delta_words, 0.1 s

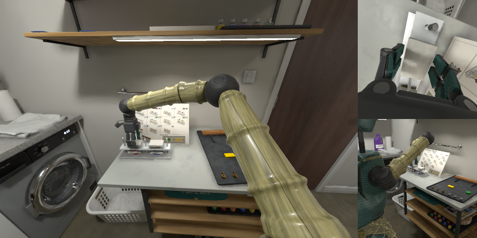R -277 441 612, -1 100 0, 2 0 100, 66. Base. Camera 538, 0 43 91, 100 0 0

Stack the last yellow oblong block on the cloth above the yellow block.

R up 6
